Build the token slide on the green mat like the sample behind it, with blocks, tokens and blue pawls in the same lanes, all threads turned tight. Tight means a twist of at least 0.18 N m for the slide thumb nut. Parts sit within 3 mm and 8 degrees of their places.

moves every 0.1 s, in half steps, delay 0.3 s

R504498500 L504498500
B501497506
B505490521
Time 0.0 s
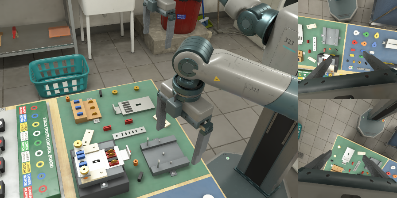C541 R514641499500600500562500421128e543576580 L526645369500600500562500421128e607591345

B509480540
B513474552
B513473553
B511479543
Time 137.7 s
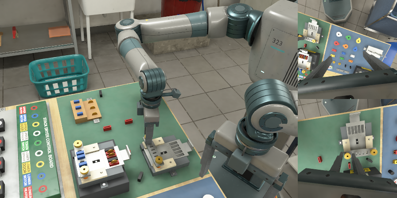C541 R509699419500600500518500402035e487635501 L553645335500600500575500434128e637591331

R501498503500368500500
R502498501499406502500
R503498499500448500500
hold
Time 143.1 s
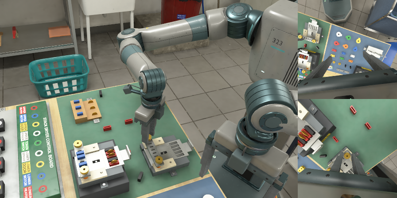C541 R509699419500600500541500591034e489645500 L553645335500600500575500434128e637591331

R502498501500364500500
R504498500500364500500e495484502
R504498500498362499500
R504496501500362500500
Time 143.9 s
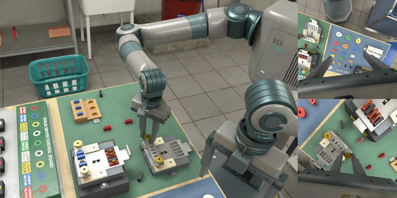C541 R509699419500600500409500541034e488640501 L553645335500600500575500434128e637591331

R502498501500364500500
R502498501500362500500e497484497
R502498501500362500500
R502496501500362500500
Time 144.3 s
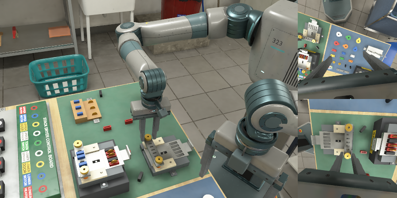C541 R509699419500600500404500473034e488639501 L553645335500600500575500434128e637591331

R504496501500364500500
R504498500500364500500
R504498500500364500500
R503498499500364500500
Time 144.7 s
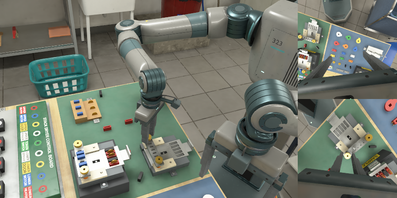C541 R509699419500600500460500408034e487636501 L553645335500600500575500434128e637591331

R502496501500364500500
R502498501502362501500e498486495
R502498501501370503500
R502498501499406502500
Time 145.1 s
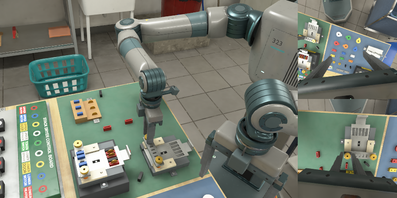C541 R509699419500600500537500407034e487635501 L553645335500600500575500434128e637591331

hold
R504498501500482500500
hold
hold
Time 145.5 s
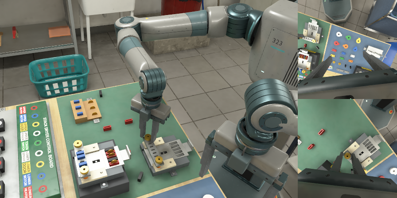C541 R509699419500600500589500455034e487633501 L553645335500600500575500434128e637591331

hold
R503498499500520500466
R502498501500544500500
R503498499500580500500
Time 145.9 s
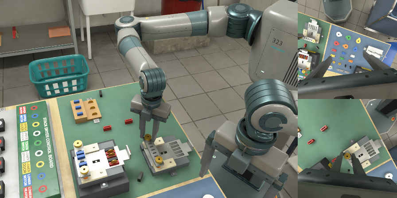C541 R509699419500600500593500463034e487633501 L553645335500600500575500434128e637591331

R503498499500606500500
R502498501500626500500
R502498501500632500500
R502498501500636500500
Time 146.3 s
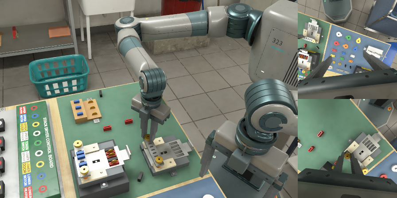C541 R509699419500600500579500438025e487633501 L553645335500600500575500434128e637591331

R502498501500636500500e501506498
R502498501500636500500
R502498501500630500500
R502498501499606502500
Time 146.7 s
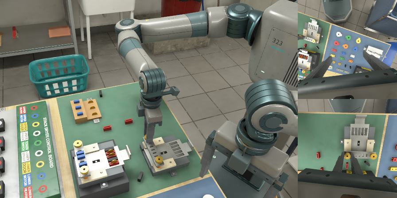C541 R509699419500600500515500401025e487635501 L553645335500600500575500434128e637591331

R502498501499580502500
R501498503500558500500
R501498503500548500500
R501498503500544500500
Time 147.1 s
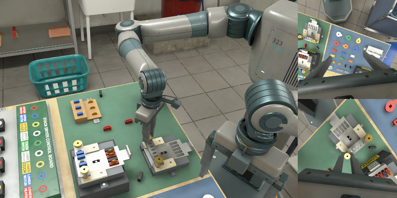C541 R509699419500600500448500415025e487636501 L553645335500600500575500434128e637591331

R501498503500550500500
R501498503500574500500
R503498503500602500500
R503498503500624500500
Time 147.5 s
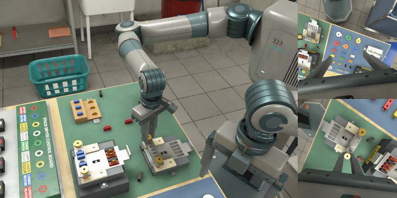C541 R509699419500600500425500433025e488637501 L553645335500600500575500434128e637591331

R503498503500632500500e502508494
R503498503500634500500
R503496503500636500500
R503496503500636500500
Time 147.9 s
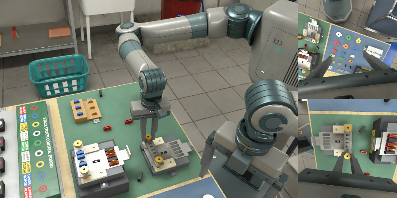C541 R509699419500600500401500485025e488639501 L553645335500600500575500434128e637591331

R503496503500636500500
R503496503500636500500
R506496502500630500500
R506496502500606500500
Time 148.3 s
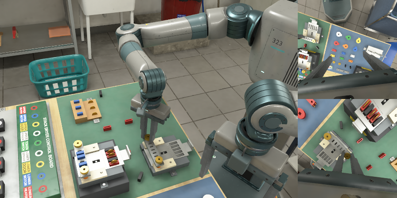C541 R509699419500600500419500559025e488641501 L553645335500600500575500434128e637591331

R506496502500578500500
R506496502500558500500e500500496
R506496502500548500500
R506496502500546500500
